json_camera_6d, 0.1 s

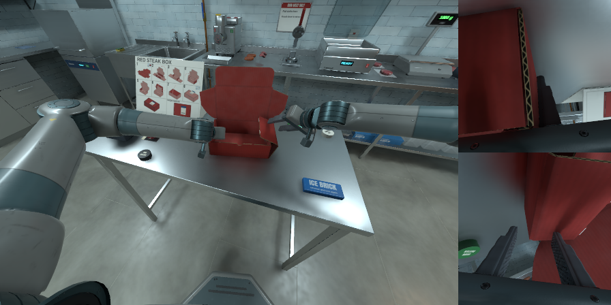R 210 -124 682, -34 -7 94, -83 -44 -34, 56. L -70 -90 749, 7 -8 99, -100 -6 7, 9. Base. Head 4 45. Camera 487, 0 -71 -71
{"right": {"position": [0.210, -0.124, 0.682], "rotation": [-0.431, 0.898, -0.092, -0.835, -0.435, -0.337], "gripper": 0.056}, "left": {"position": [-0.070, -0.090, 0.749], "rotation": [-0.056, 0.995, 0.084, -0.996, -0.062, 0.067], "gripper": 0.009}, "base": [0.000, 0.000, 0.000], "head": [0.075, 0.781]}

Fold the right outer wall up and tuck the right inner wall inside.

{"right": {"position": [0.175, -0.123, 0.685], "rotation": [-0.430, 0.902, 0.037, -0.863, -0.399, -0.310], "gripper": 0.056}, "left": {"position": [-0.071, -0.090, 0.753], "rotation": [-0.043, 0.992, 0.121, -0.997, -0.050, 0.055], "gripper": 0.008}, "base": [0.000, 0.000, 0.000], "head": [0.075, 0.781]}
